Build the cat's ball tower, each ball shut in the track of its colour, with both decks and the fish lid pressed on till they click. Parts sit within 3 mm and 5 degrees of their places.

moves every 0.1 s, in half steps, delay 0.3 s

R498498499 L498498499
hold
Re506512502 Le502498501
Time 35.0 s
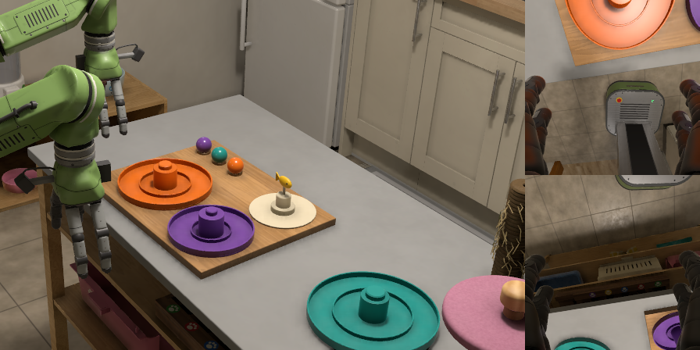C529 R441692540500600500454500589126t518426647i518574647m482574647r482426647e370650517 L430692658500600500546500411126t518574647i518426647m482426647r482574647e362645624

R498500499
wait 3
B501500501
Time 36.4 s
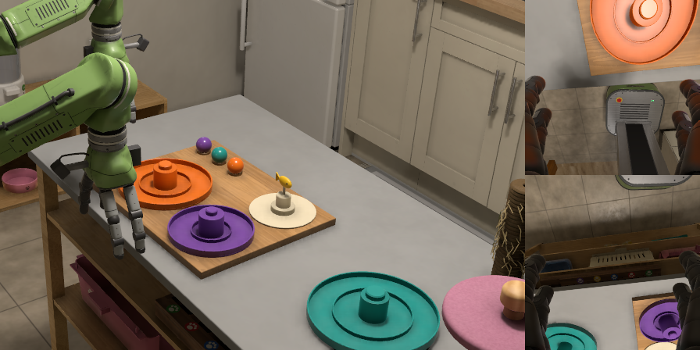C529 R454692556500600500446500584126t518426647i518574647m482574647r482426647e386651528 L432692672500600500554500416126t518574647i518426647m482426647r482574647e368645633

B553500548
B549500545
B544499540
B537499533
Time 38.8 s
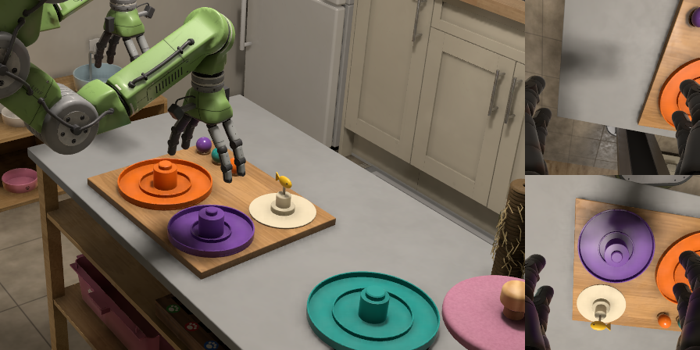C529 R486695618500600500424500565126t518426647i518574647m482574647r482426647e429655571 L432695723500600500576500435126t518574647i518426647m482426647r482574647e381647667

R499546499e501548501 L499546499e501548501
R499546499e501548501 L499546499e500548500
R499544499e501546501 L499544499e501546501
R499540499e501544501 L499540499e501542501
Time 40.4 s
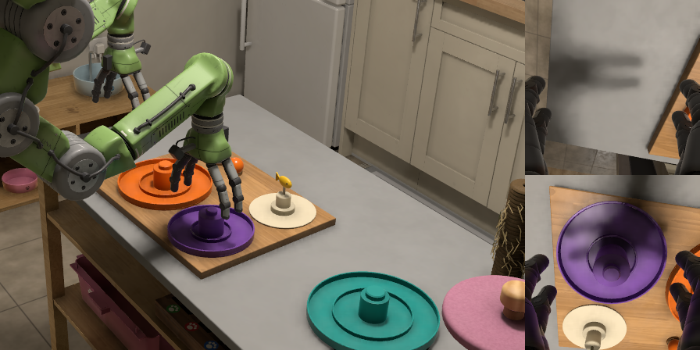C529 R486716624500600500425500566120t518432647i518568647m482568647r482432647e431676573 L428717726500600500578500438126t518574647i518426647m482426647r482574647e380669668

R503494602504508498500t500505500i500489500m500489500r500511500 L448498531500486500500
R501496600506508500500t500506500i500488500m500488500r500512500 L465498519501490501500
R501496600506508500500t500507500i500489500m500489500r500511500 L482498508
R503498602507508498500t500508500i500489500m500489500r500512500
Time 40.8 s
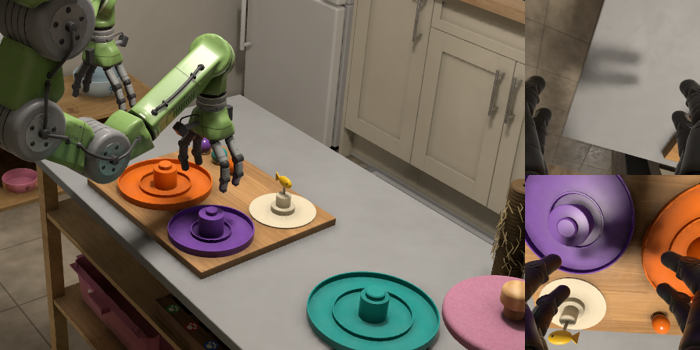C529 R487714645501600501429500570095t518443647i518554647m482554647r482447647e439675585 L415717736500600499586499448126t518574647i518426647m482426647r482574647e376669671

R503502602506508497500t500509500i500488500m500488500r500512500 L499498499500500500500
R503504602506508497500t500509500i500488500m500488500r500512500
R503508602504510498500t500509500i500489500m500489500r500510500
R503514599507510498500t500510500i500495500m500495500r500505500
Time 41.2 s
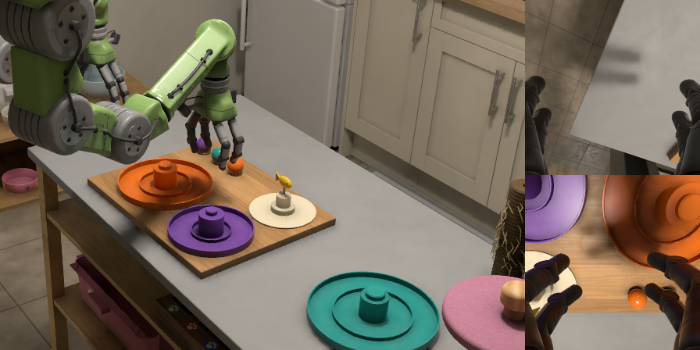C529 R487714667501600503433499574072t518452647i518540647m482540647r482460647e446673600 L412717738500600500587500451126t518574647i518426647m482426647r482574647e374670672

R503520596507508498500t500512500i500496500m500496500r500504500
R502522588507506498500t500503500i500494499m500494499r500506499
R503516569506506497500t500513497i500477493m500477493r500523493
R501512545504504498500t500504500i500500499m500500499r500499500
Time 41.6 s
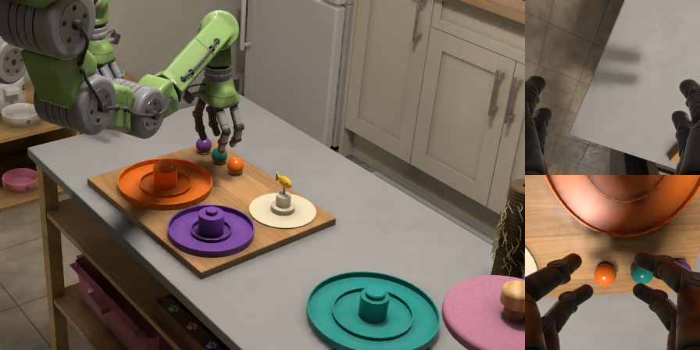C529 R488717688502600505438498579049t518464647i518529647m482529647r482471647e451668616 L412717738500600500587500451126t518574647i518426647m482426647r482574647e374669672

R502506521t500510498i500492498m500492498r500507498
R502502504t500498501i500511503m500511503r500489503
Ri500508502m500508502
Rr500492502
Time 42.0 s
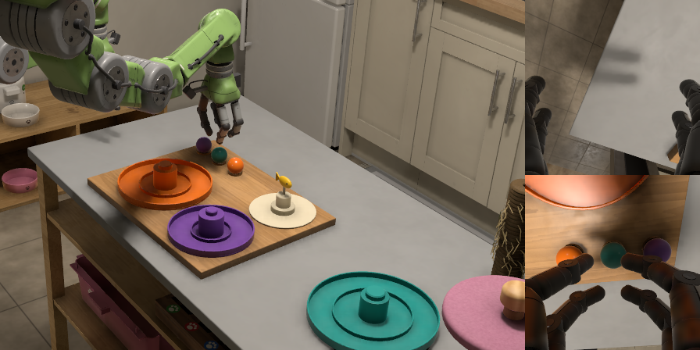C529 R489720702503600506441497581028t518474646i518519644m482519644r482481645e454661627 L412717738500600500587500451126t518574647i518426647m482426647r482574647e374669672

hold
hold
R498498496 L500498497
R500498494 L500496494
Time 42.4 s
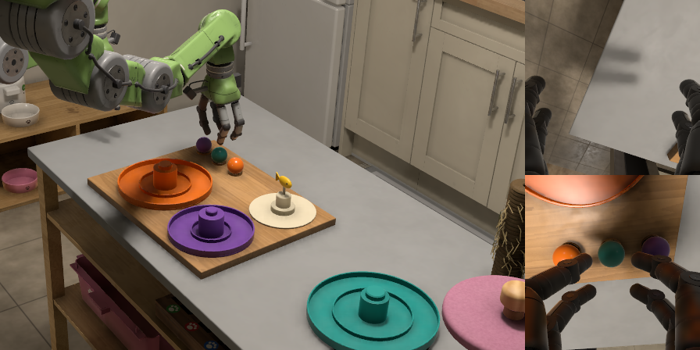C529 R489720702503600507441496581038t518473646i518527646m482527646r482473647e454661628 L412717738500600500587500451126t518574647i518426647m482426647r482574647e374669672

hold
hold
hold
R499514499
R497532497
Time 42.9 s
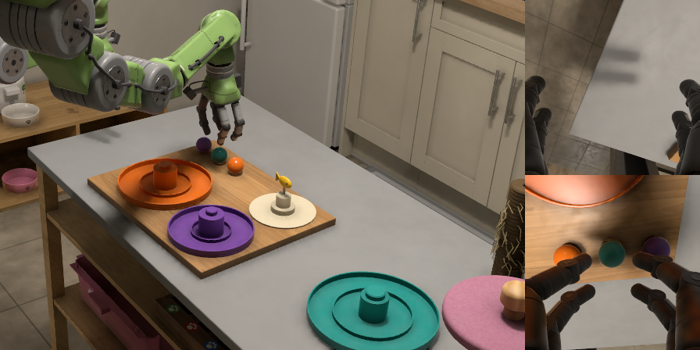C529 R489720702503600507441496580038t518473646i518527646m482527646r482473647e454661627 L412717738500600500587500451126t518574647i518426647m482426647r482574647e374669672

R497542497
R497544497
R497536497
R497526497t500502500i500498500m500498500r500503500
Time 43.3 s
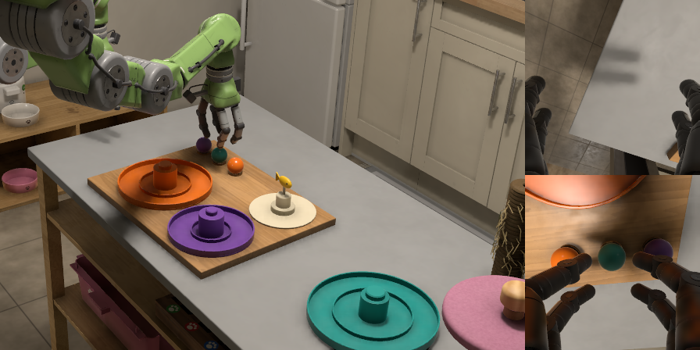C529 R489723702503600507441497580038t518473646i518527646m482527646r482473647e454662627 L412717737500600500587500451126t518574647i518426647m482426647r482574647e374669672

R500514497t500504500i500495500m500495500r500505500
R500508497t500504500r500505500
R500504497t500504500i500495500m500495500r500505500
R498504496t500504500i500495500m500495500r500505500
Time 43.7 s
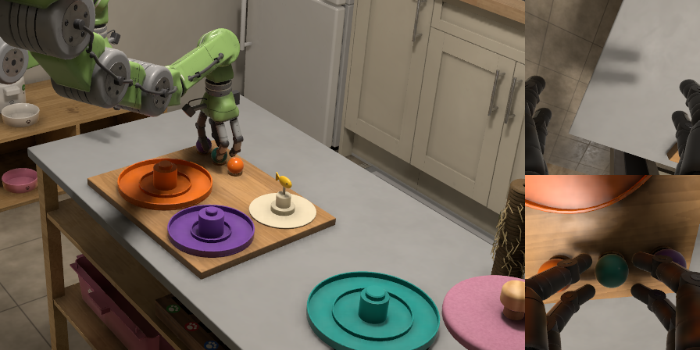C529 R488731702503600507441497581038t518473646i518527646m482527646r482473647e454663627 L412717738500600500587500451126t518574647i518426647m482426647r482574647e374669672

Rt500504500i500496500m500496500r500505500
Rt500504500i500496500m500496500r500506500
Rt500504500i500496500m500495500r500501499
R500498497t500504500i500496500r500500499
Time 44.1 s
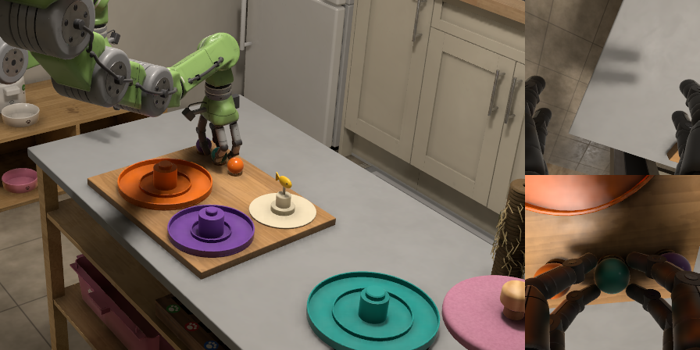C529 R488733702503600507441496581026t518479646i518521646m482521646r482480647e454663627 L412717737500600500587500451126t518574647i518426647m482426647r482574647e374669672

Rt500501500i500499500m500498500r500504499
Rt500503499i500494498m500494498r500510498
R500494497t500506497i500491496m500491496r500513496
R500476497r500511496
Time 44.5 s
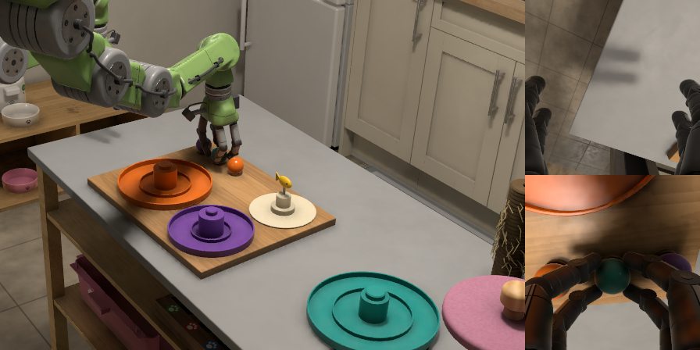C529 R488733702503600507441496581020t518482647i518518647m482518647r482481647e454663627 L412717737500600500587500451126t518574647i518426647m482426647r482574647e374669672

R500452494t500505498
R501424484
R503404470500502500500i500490497m500490497r500511496
R509404447500506500500t500506498i500489496m500489496r500513495
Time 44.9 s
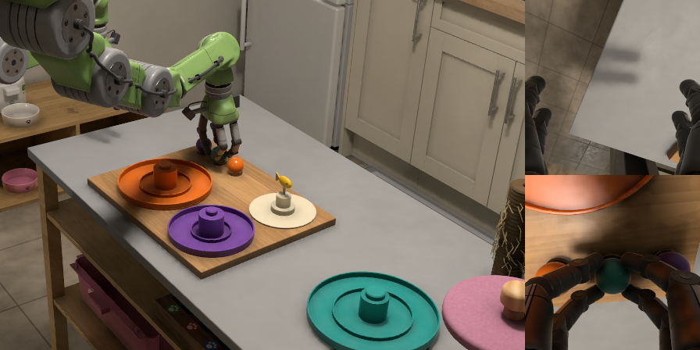C529 R489731702503600507441496581016t519484646i518516646m482516646r482484646e454663627 L412717738500600500587500451126t518574647i518426647m482426647r482574647e374669672

R514418425499512501500i500488496m500488496r500514495
R517438406497514503500t499507498 L500498497
R520450398496514504500
R521458393494514503500
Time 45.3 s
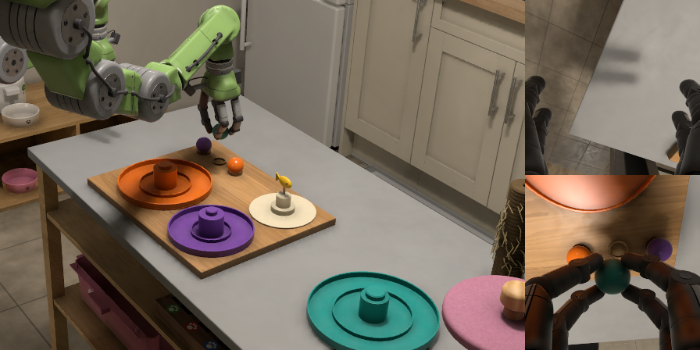C529 R489716698504600508442496581016t519484646i518516646m482516646r482484646e453664623 L412717738500600500587500451126t518574647i518426647m482426647r482574647e374669672

R521462393496514502500
R525468392496514502500
R530476390496514502500
R534486389494514503500
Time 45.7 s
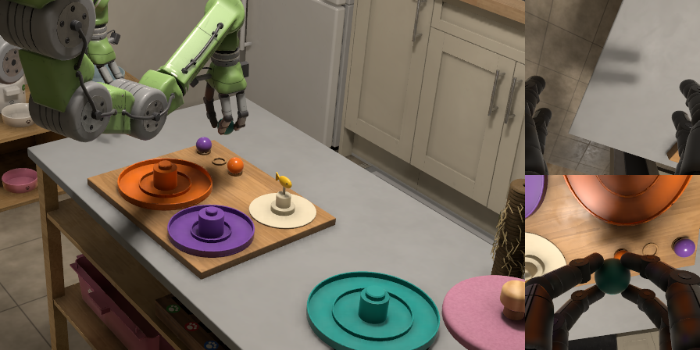C529 R493702676503600507451495587015t519484646i518516646m482516646r482484646e452667610 L412717737500600500587500451126t518574647i518426647m482426647r482574647e374669672

R537494389494514503500
R542504391496514502500
R545514394497516503500
R548522397497516503500
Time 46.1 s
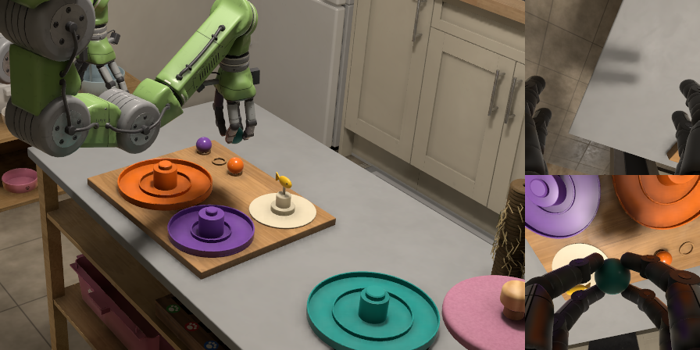C529 R499697654503600506460496591015t519484646i518516646m482516646r482484646e450666597 L412717737500600500587500451126t518574647i518426647m482426647r482574647e374669672

R550528398496514502500
R551532400496514502500
R551532400496514502500
R551532400497514500500
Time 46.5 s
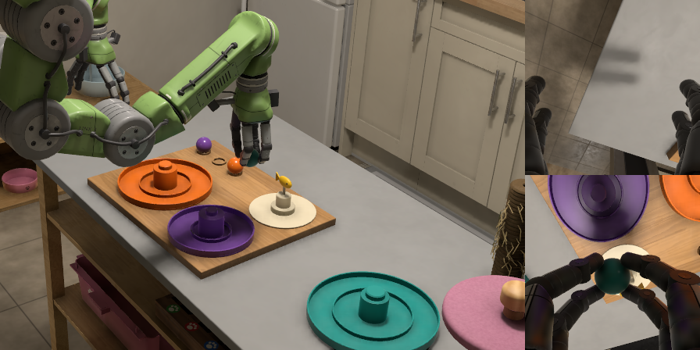C529 R508699632502600505470496595015t519484646i518516646m482516646r482484646e450667586 L412717737500600500587500451126t518574647i518426647m482426647r482574647e374669672

R550532401497512500500
R551532402497514500500
R551530402497514500500
R551530402497514500500
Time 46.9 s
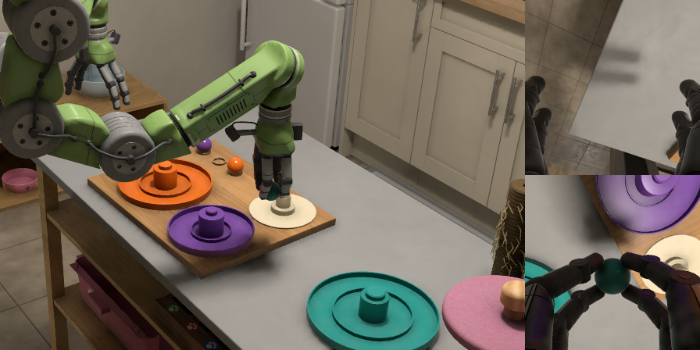C529 R517705614501600503478497598015t519484646i518516646m482516646r482484646e452671580 L412717737500600500587500451126t518574647i518426647m482426647r482574647e374669672

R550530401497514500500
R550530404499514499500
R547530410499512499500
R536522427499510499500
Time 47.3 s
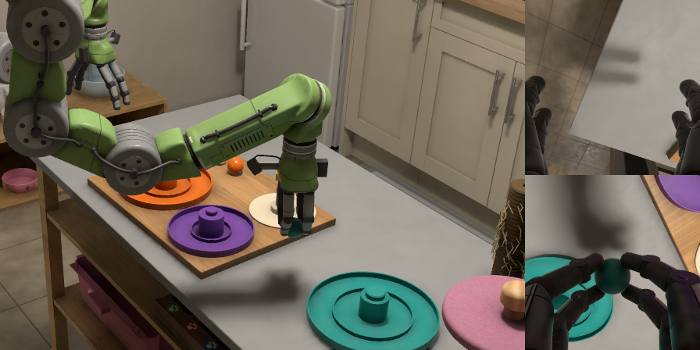C529 R529713591500600502489498599015t519484646i518516646m482516646r482484646e457673575 L412717737500600500587500451126t518574647i518426647m482426647r482574647e374669672

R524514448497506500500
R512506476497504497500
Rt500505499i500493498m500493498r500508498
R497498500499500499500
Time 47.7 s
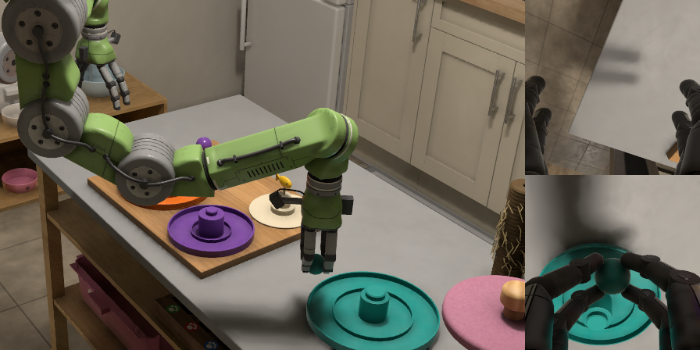C529 R539719573499600501498499600015t519484646i518516646m482516646r482484646e464674570 L412717737500600500587500451126t518574647i518426647m482426647r482574647e374669672

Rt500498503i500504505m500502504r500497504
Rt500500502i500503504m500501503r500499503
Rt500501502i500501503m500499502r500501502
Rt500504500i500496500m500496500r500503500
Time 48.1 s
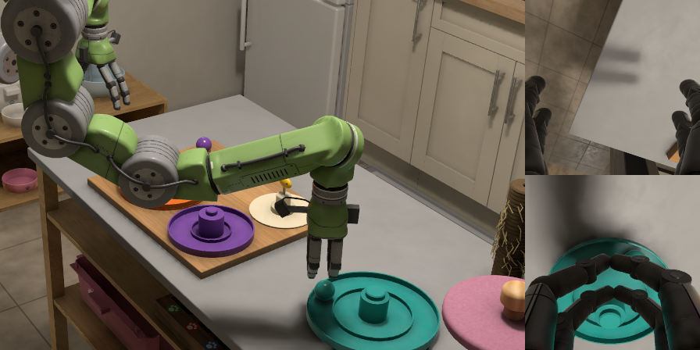C529 R541720570500600500500500600000t518492644i518505643m482507644r482495643e465674569 L412717737500600500587500451126t518574647i518426647m482426647r482574647e374669672

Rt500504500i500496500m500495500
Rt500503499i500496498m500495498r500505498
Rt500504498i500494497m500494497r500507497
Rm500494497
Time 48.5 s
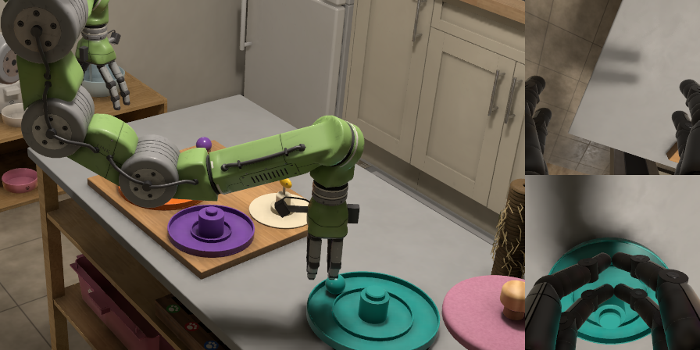C529 R541720570500600500499500600000t518492647i518507647m482508647r482494647e465674569 L412717737500600500587500451126t518574647i518426647m482426647r482574647e374669672

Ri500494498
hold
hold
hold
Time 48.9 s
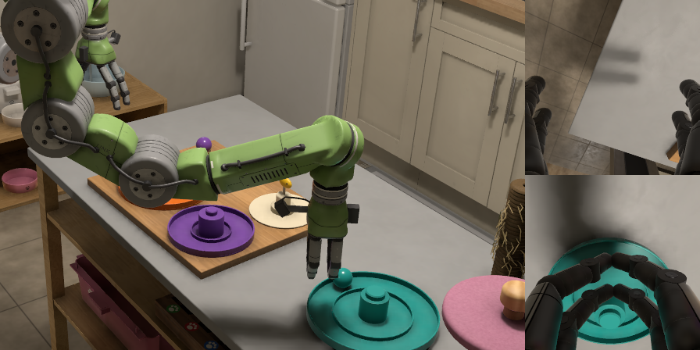C529 R541720570500600500499500600000t518493646i518506646m482507647r482494647e465674569 L412717737500600500587500451126t518574647i518426647m482426647r482574647e374669672

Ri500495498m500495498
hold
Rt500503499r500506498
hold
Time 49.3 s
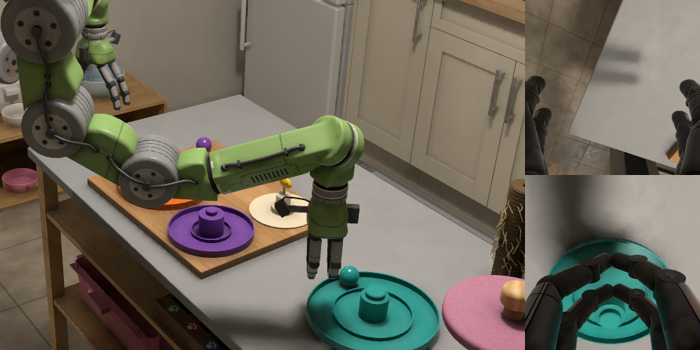C529 R541720570500600500499500600000t518493646i518506647m482507647r482494647e465674569 L412717737500600500587500451126t518574647i518426647m482426647r482574647e374669672

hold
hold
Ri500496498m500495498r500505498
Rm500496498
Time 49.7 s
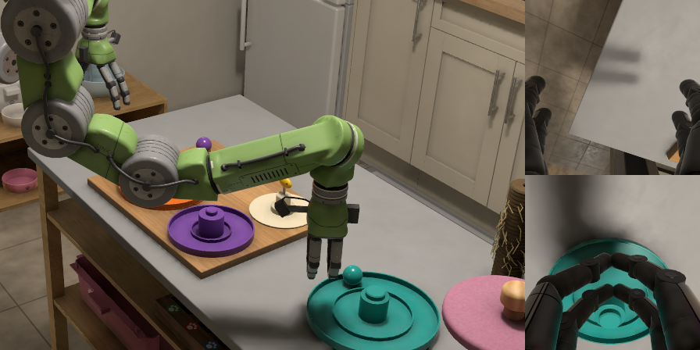C529 R541720570500600500499500600000t518493647i518506647m482507647r482495647e465674569 L412717737500600500587500451126t518574647i518426647m482426647r482574647e374669672

R497498511t500498499i500501499m500501499r500500499
R496500527t500487500i500513500m500512500r500487500
R497500538t500479500i500522500m500521500r500477500
R497500541t500481500i500522500m500521500r500477500
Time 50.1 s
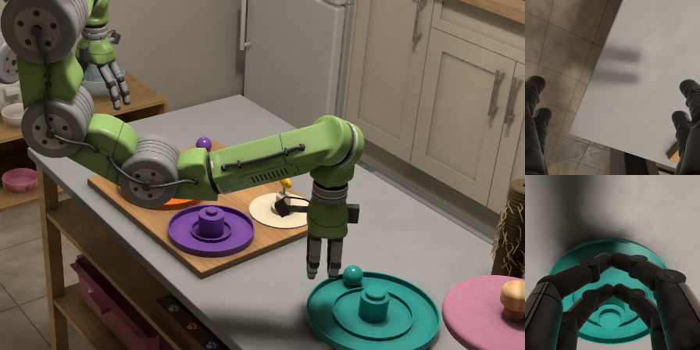C529 R541720570500600500499500600000t518493647i518506646m482507647r482495647e465674569 L412717737500600500587500451126t518574647i518426647m482426647r482574647e374669672

R495500543i500514500m500513500
R495500540r500494500
R497500541
R497498541
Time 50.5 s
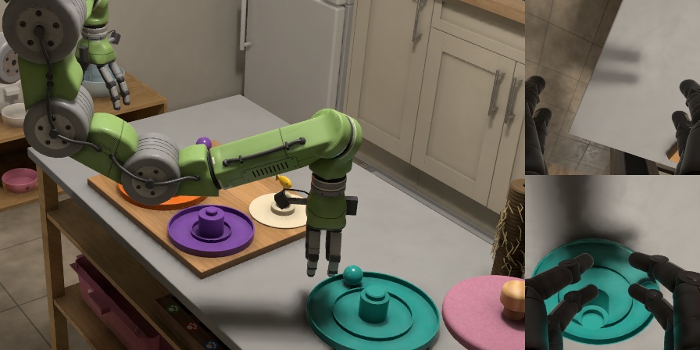C529 R541721578500600500499500600038t518472646i518526646m482527647r482474647e465675571 L412717737500600500587500451126t518574647i518426647m482426647r482574647e374669672

R497498538t500501500i500499500m500499500r500501500
R497500535
R496500524
hold
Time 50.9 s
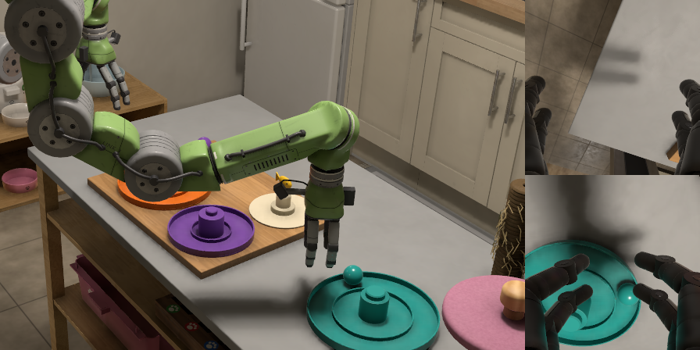C529 R540721585500600500499500600043t518470646i518530646m482530647r482470647e466675574 L412717737500600500587500451126t518574647i518426647m482426647r482574647e374669672

hold
hold
hold
hold
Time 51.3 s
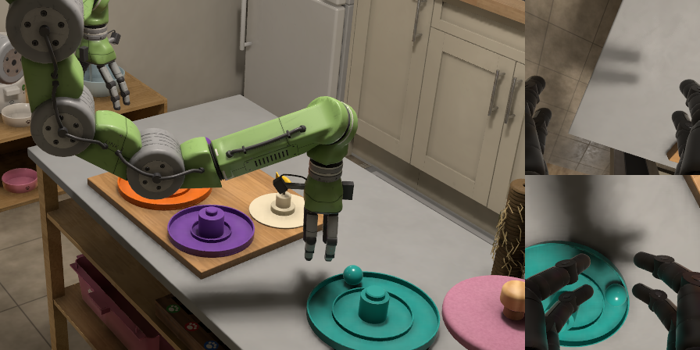C529 R540721591500600500499500600041t518471646i518529646m482529647r482471647e466675576 L412717737500600500587500451126t518574647i518426647m482426647r482574647e374669672

R497498500
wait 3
R518502501500494500500i500499500m500498500r500502500
R543506505500488500500t500504500i500494499m500493499r500507499
R571512507500480500500t500501500i500499500m500499500r500501500
R585522506501476499500t500502500i500496500m500496499r500504499
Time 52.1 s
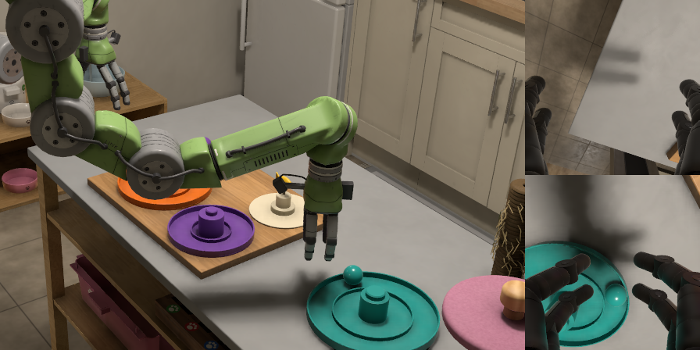C529 R540721591500600500499500600041t518471646i518529646m482529647r482471647e466675576 L412717737500600500587500451126t518574647i518426647m482426647r482574647e374669672

R567538505501482499500t500499501i500502501m500503501r500498501
R534552502r500498500
R508548500500498497500t500499500
R499532499501498496500t500503500i500497500m500497500r500503500
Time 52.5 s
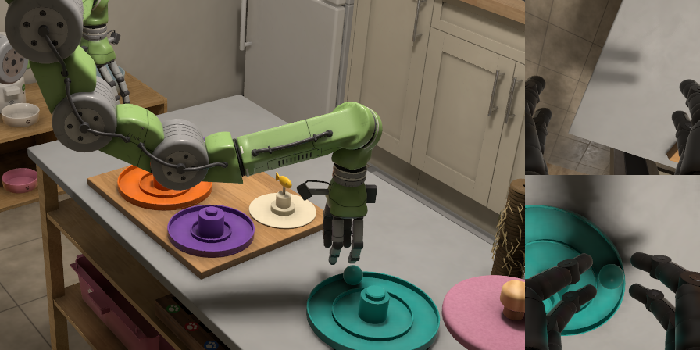C529 R553724592499600500487500599036t518473646i518526646m482525646r482475646e478670578 L412717737500600500587500451126t518574647i518426647m482426647r482574647e374669672

R494518500t500506500i500495500m500494500r500505500
R497508500i500495500
R499506499t500506500i500495500m500494500r500505500
R499504499t500506500i500495500m500494500r500505500
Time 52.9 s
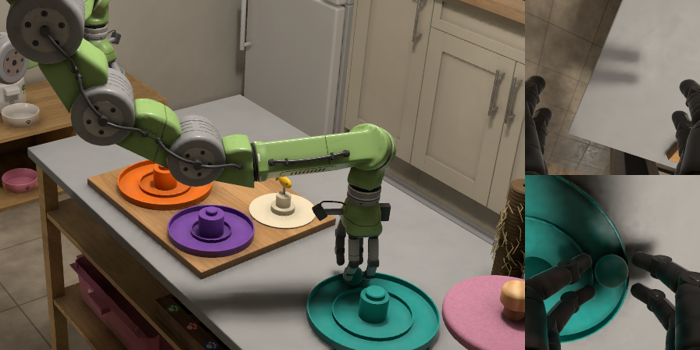C529 R558734592499600500483500598037t518473647i518527647m482527647r482474646e482669578 L412717737500600500587500451126t518574647i518426647m482426647r482574647e374669672

R497502500t500506500i500495500m500494500r500505500
Rt500503500i500495500m500494500r500505500
Rt500500499i500495500m500499500r500499500
Ri500494500m500500499
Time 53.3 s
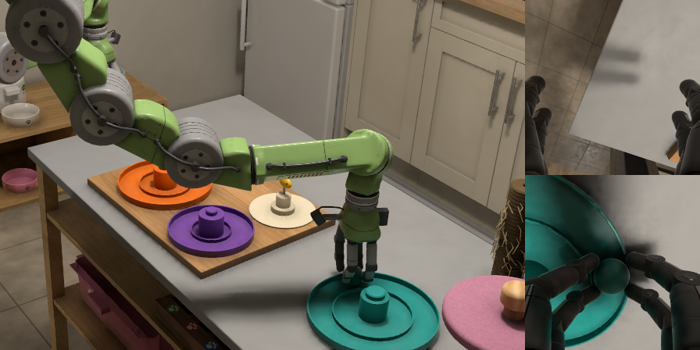C529 R558736592500600500482500598023t518481647i518520647m482519647r482480647e482670578 L412717737500600500587500451126t518574647i518426647m482426647r482574647e374669672

Rt500505499i500497499m500494498r500505499
Rt500509498i500494497m500489497r500511497
Rt500510497i500493496m500488496r500513496
R499496499i500491496r500513496
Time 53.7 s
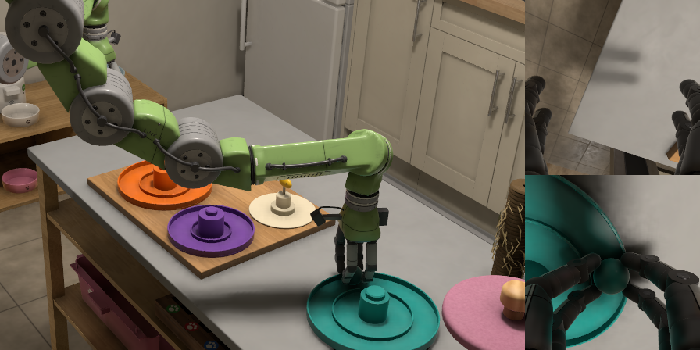C529 R558736592500600500482500598018t518481647i518516647m482518647r482480647e482670578 L412717737500600500587500451126t518574647i518426647m482426647r482574647e374669672

R498494496t500507498i500493498m500491497r500509497
Rt500502499i500498499m500497499r500503499
R499500499t500499500i500501500m500501500r500499500
Rt500498500i500501500m500501500r500498500
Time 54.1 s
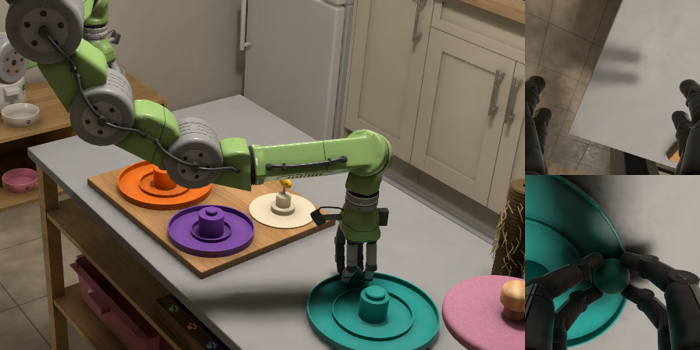C529 R558736592500600500482500598015t519484647i518515646m482516647r482482647e482670578 L412717737500600500587500451126t518574647i518426647m482426647r482574647e374669672

R497502500t500497500i500502500m500502500r500497500
Rt500497500i500502500m500502500r500497500
Rt499494500i500506500m500507500r500494500
Rt499490500i500514500m500513499r500489500
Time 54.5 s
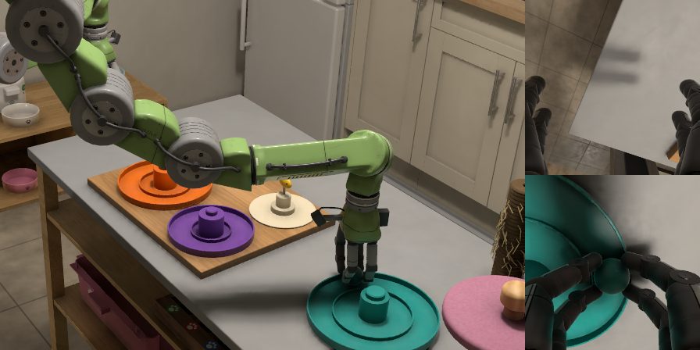C529 R558736592500600500482500598018t519482647i518516646m482517647r482481647e482670578 L412717737500600500587500451126t518574647i518426647m482426647r482574647e374669672

Ri500515500m500514499r500492500
Ri500510500m500514500r500497500
Rt500499500i500502500m500503500
R499494499m500498501
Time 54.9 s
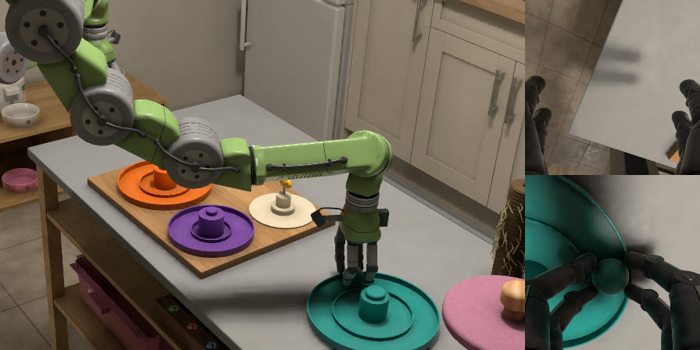C529 R558736592500600500482500598031t518475647i518522646m482521646r482474647e482670578 L412717737500600500587500451126t518574647i518426647m482426647r482574647e374669672

R499478499i500498501
R497456500t500498499i500501500m500500501r500498499
R486430506t500492500i500507500m500507500r500492500
R471410514500496500500r500492500
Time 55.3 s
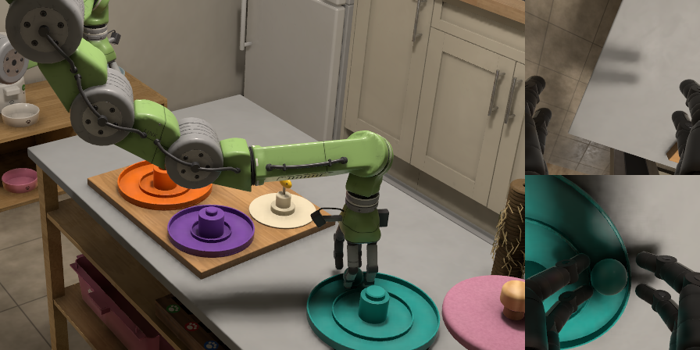C529 R558736592500600500482500598044t518471647i518531646m482531646r482471647e482670578 L412717737500600500587500451126t518574647i518426647m482426647r482574647e374669672

R447416530499488501500
R425434544499478501500
R410456555499472501500
R404466558500472503500i500501500
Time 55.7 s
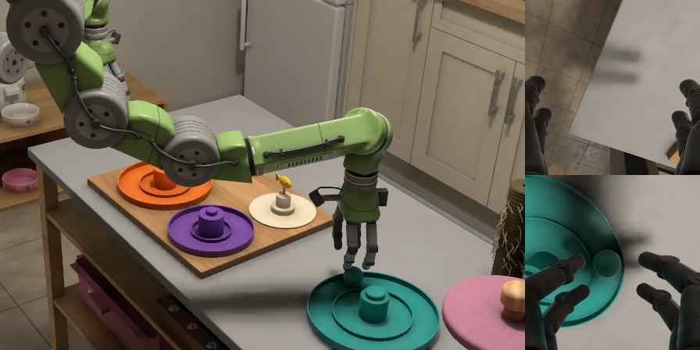C529 R557726593501600501482500598052t518466647i518534647m482534647r482467647e479669579 L412717737500600500587500451126t518574647i518426647m482426647r482574647e374669672

R401472558500472503500
R401472558500474503500
R401472558500474503500
R401472558500472503500
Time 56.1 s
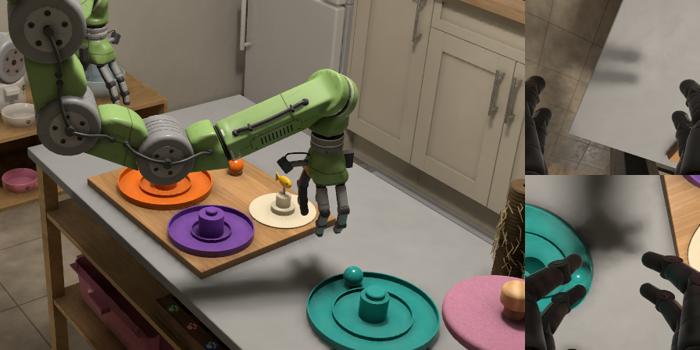C529 R539712604501600500465500594058t518463647i518537646m482537647r482463647e467671581 L412717737500600500587500451126t518574647i518426647m482426647r482574647e374669672

R403478559500472503500
R404482563500472503500
R406488565499472504500
R406492568500472503500
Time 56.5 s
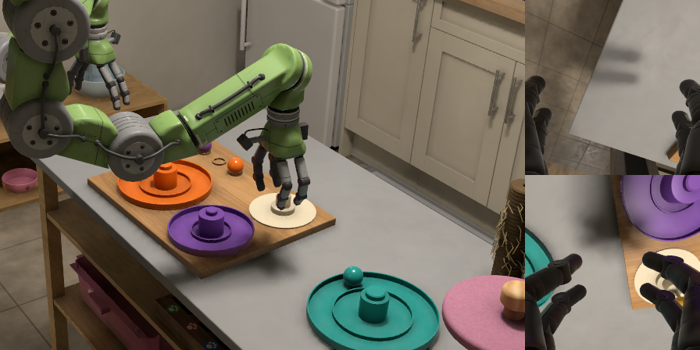C529 R519706616501600500448500585058t518463647i518537646m482537647r482463647e453670583 L412717737500600500587500451126t518574647i518426647m482426647r482574647e374669672

R408500570500472503500
R411506573500470503500
R413514574500470503500
R416518577501472501500
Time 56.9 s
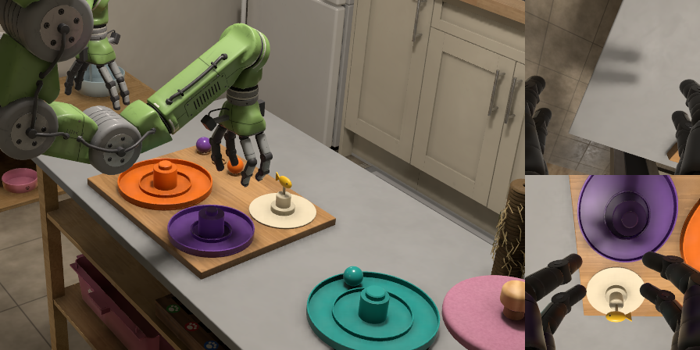C529 R499704630501600500432500573058t518463647i518537646m482537647r482463647e444669583 L412717737500600500587500451126t518574647i518426647m482426647r482574647e374669672

R420524579501472501500
R423530578501472501500
R429536578501474501500
R433538577501474501500
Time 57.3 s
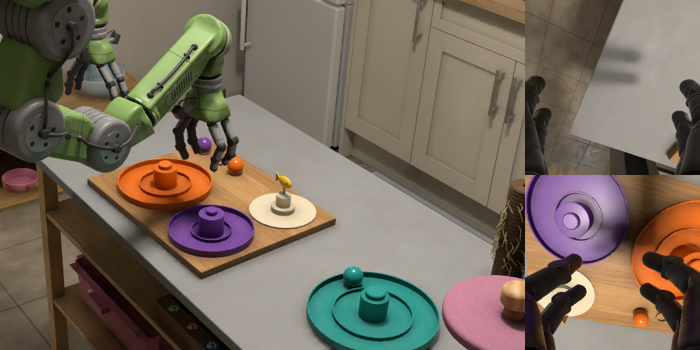C529 R484705643500600499419501559058t518463647i518537646m482537647r482463647e439671587 L412717737500600500587500451126t518574647i518426647m482426647r482574647e374669672

R445532564503478500500
R460524545503484500500
R478512523
R492504509
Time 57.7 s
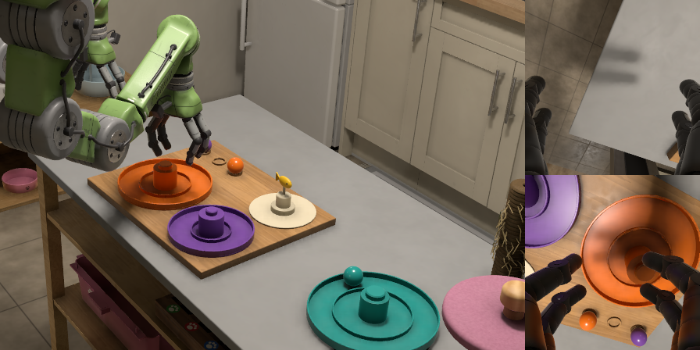C529 R467713662500600499409501540058t518463647i518537646m482537647r482463647e438675596 L412717737500600500587500451126t518574647i518426647m482426647r482574647e374669672

hold
hold
hold
hold
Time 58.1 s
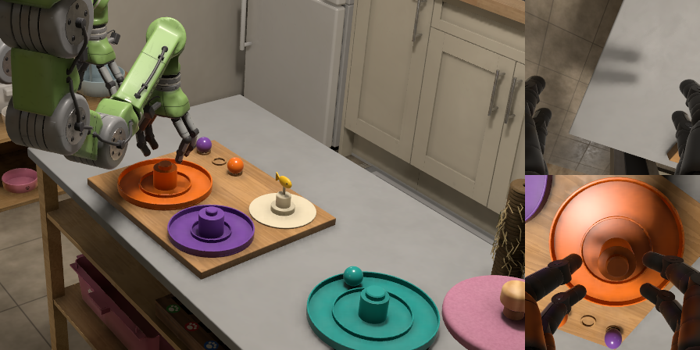C529 R461717669500600500406500534058t518463647i518537646m482537647r482463647e437677600 L412717738500600500587500451126t518574647i518426647m482426647r482574647e374669672

R501500496
R501500496500498500500
hold
hold
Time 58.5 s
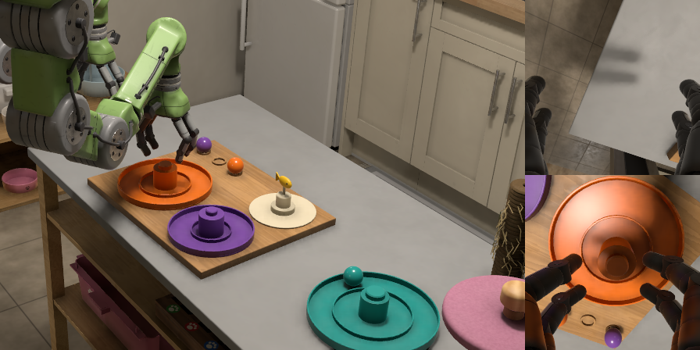C529 R462717669500600500406500534058t518463647i518537646m482537647r482463647e437677599 L412717738500600500587500451126t518574647i518426647m482426647r482574647e374669672

R494516503
R490534507t500503500i500497500m500497500r500503500
R490548507t500505500i500495500m500495500r500505500
R496550502t500505500m500495500r500505500
